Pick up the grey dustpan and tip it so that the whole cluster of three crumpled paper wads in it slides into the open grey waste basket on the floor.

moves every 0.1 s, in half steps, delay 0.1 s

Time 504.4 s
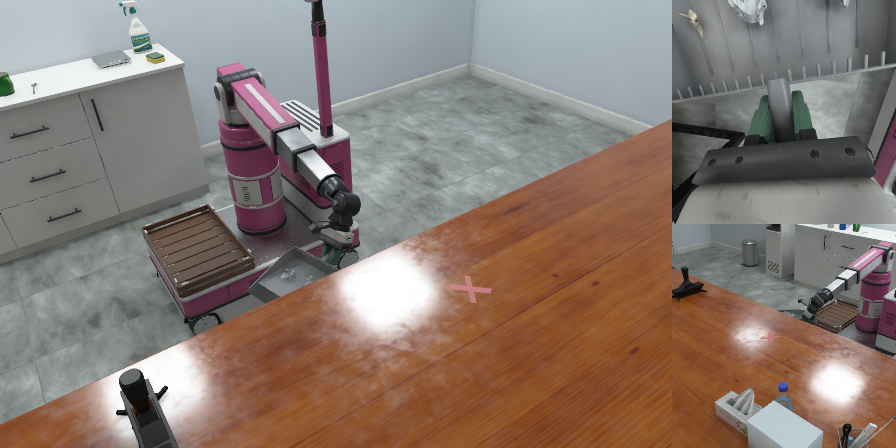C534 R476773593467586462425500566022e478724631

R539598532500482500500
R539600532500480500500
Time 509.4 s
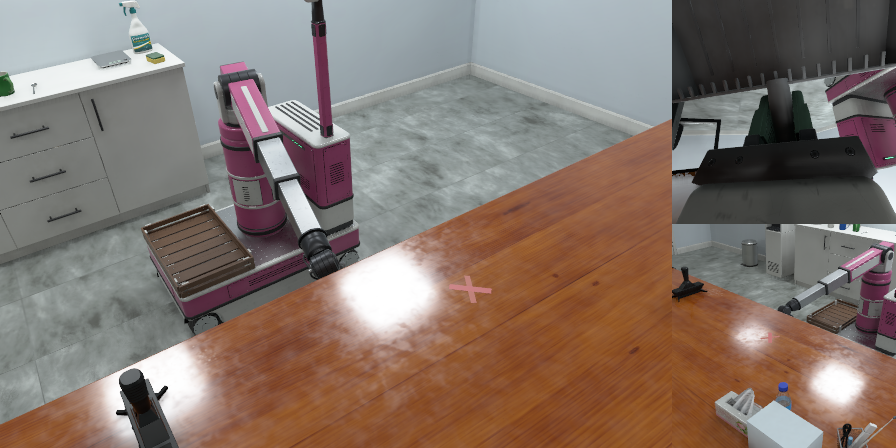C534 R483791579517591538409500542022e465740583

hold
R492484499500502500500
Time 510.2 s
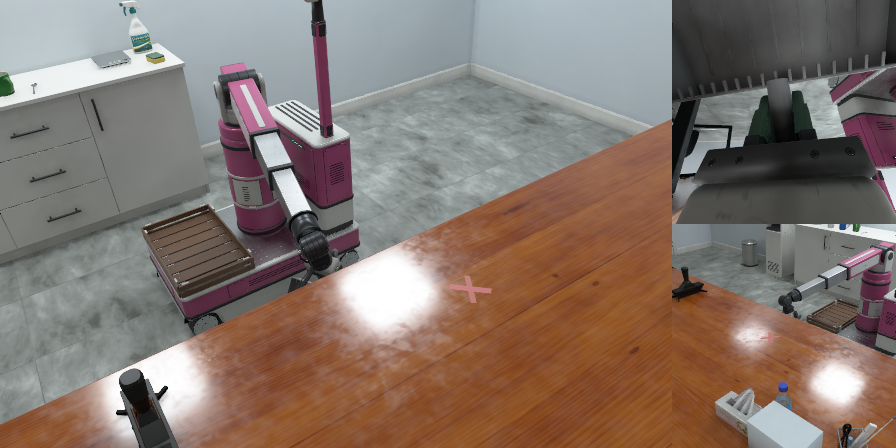C534 R475775578516595528414499551022e459727586

R448404491475526516500
R449404487476524519500
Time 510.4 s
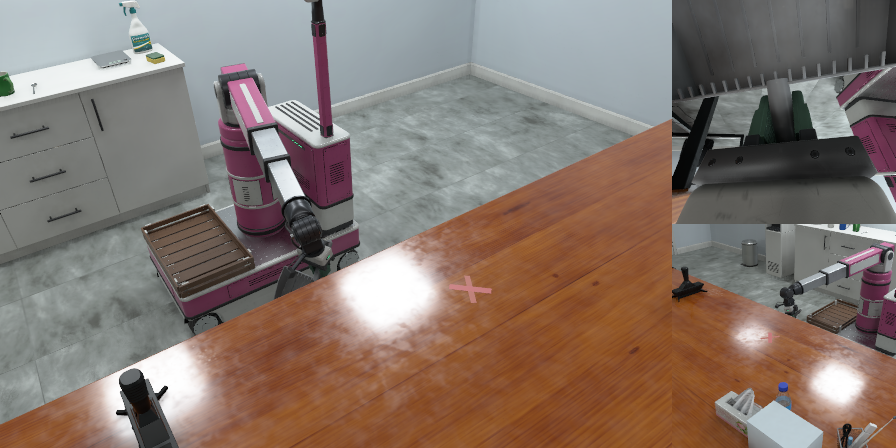C534 R469765577513597518420500559022e455717591

R448404485478524519500
R447404482478524519500
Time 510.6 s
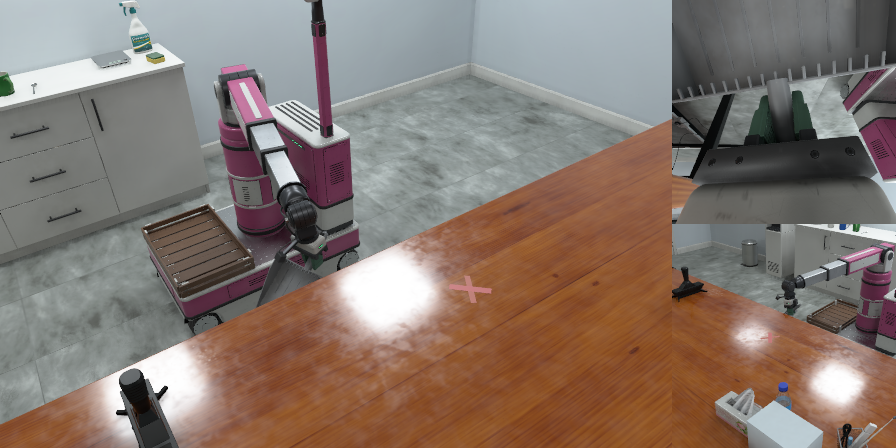C534 R464756575507599509425500566022e452708594

R446404478478524519500
R448402472479524522500
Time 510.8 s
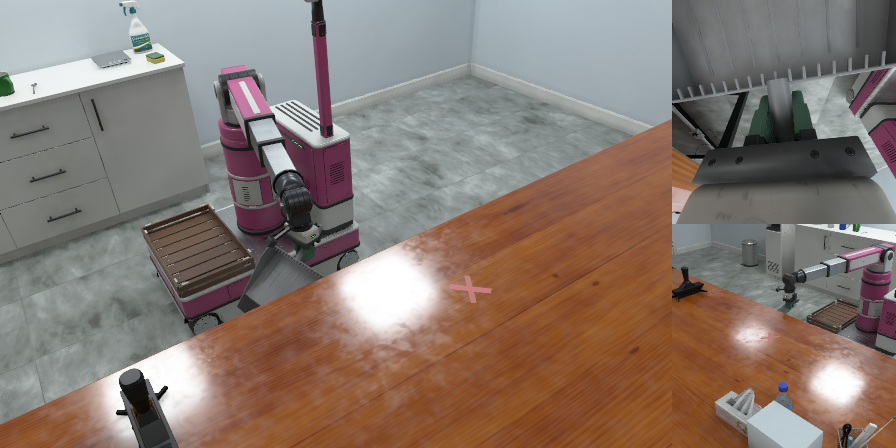C534 R459746573501600501431500573022e450699596

R451404465481526523500
R455408455482526525500
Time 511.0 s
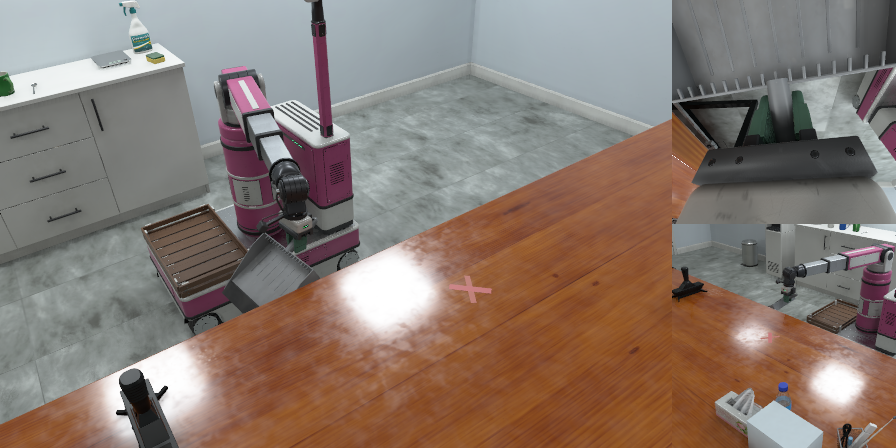C534 R453736570493600494438500579022e448690597

R459412444482524525500
R466418430484522526500
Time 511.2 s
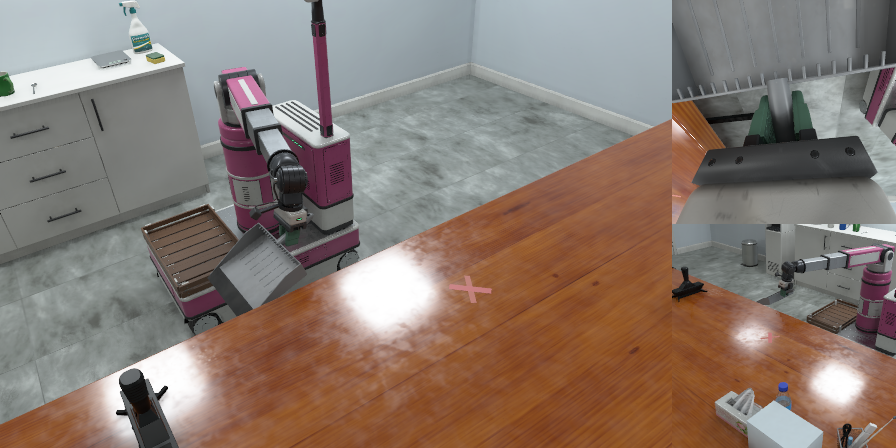C534 R449727565483598490446500584022e448683595

R473426419483518528500
R484438406485512529500
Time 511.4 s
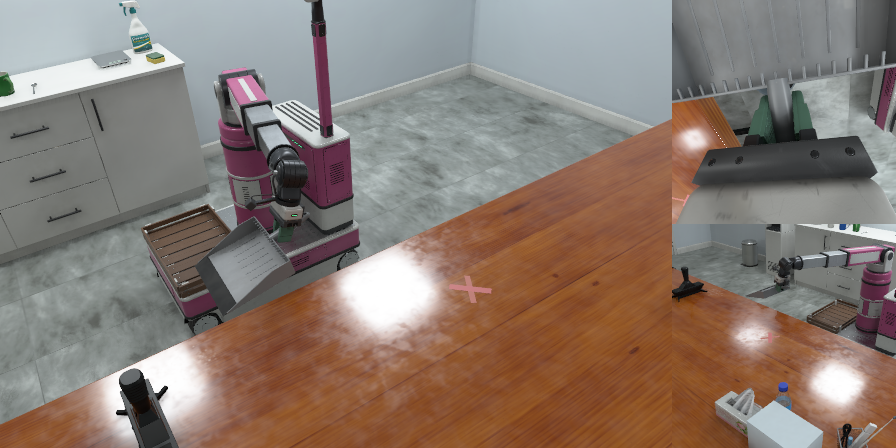C534 R446720558473595486453500588022e450676590

R494452397486504527500
R503468388488500521500
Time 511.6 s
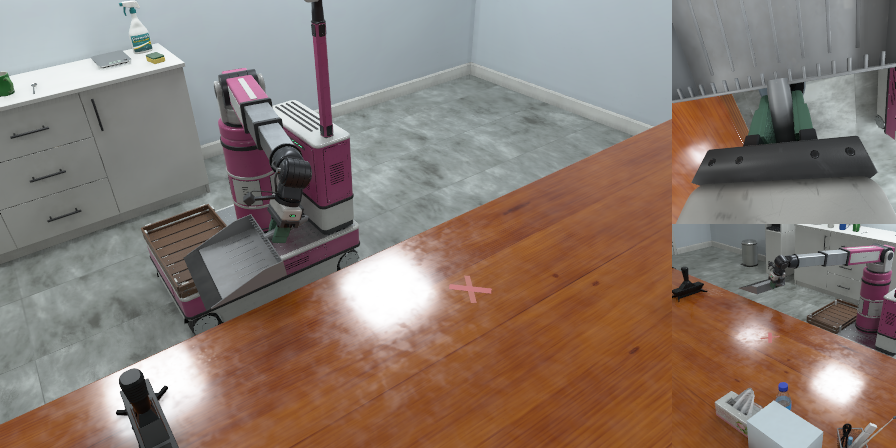C534 R444714548463591482456500590022e453672583

R512478387492500516500
R518490389
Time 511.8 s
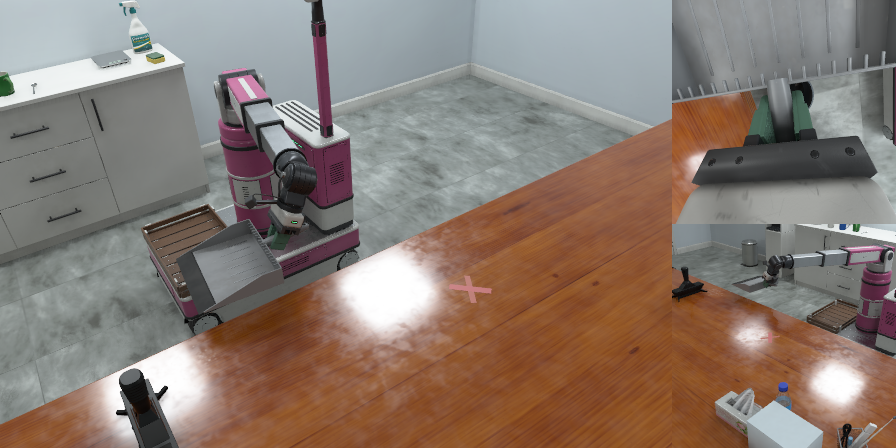C534 R445711536458588479456500590022e456671573

R524498391
R525506392
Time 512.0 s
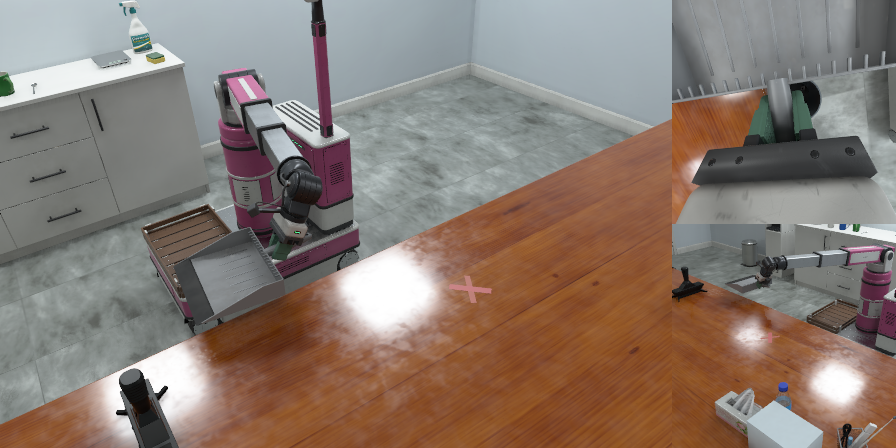C534 R447711525456587479456499590022e460671562

R530510392
R534516393
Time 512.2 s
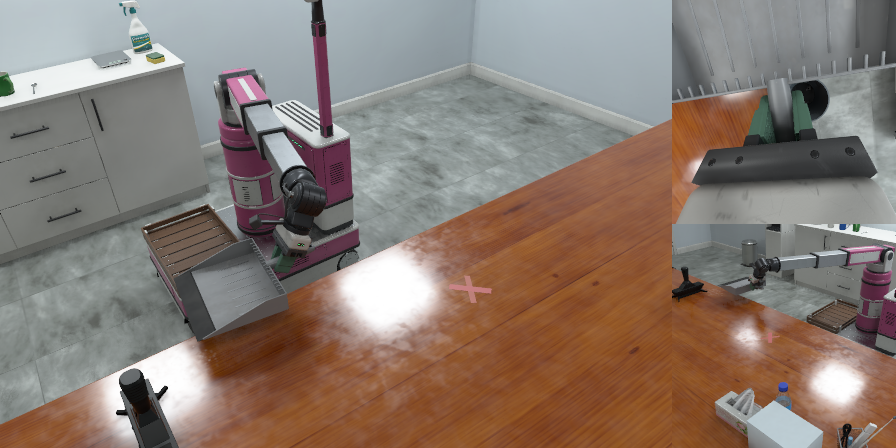C534 R450712513456587479456499590022e462671550

R535518396
R534524397
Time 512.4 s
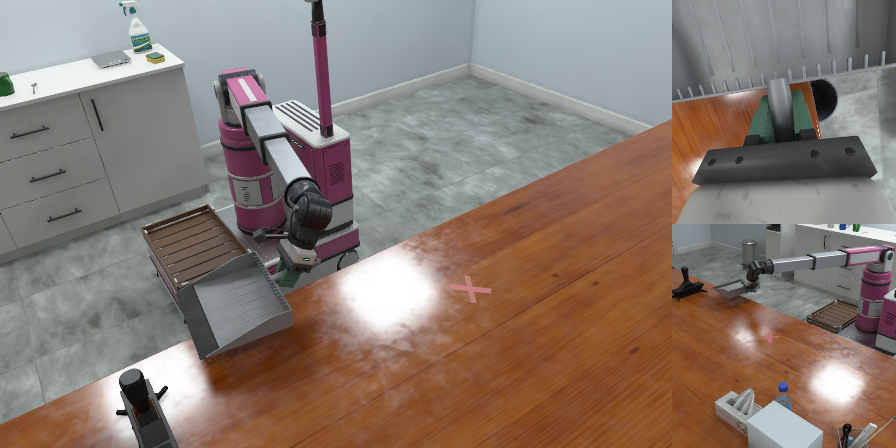C534 R454714502456587479456499590022e466673539

R535528400
R534534408
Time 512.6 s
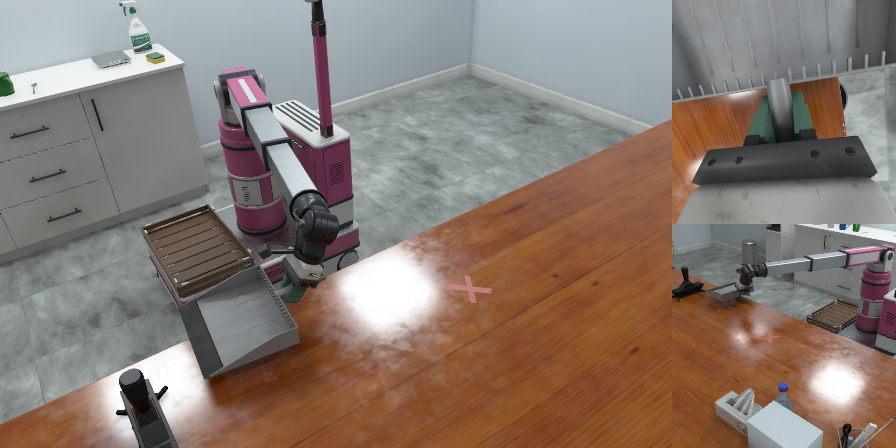C534 R457717491456587479456500590022e469675528

R530534419
R522528440
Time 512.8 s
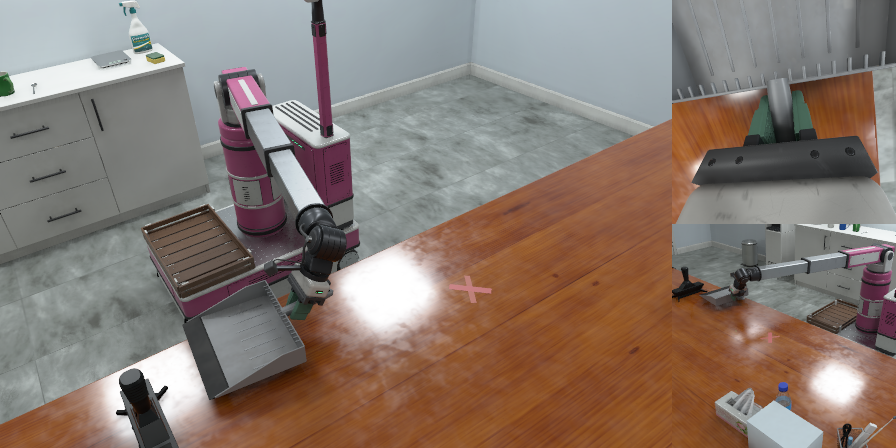C534 R461722482456587479456499590022e473679518

R515522459
R508518478497500501500
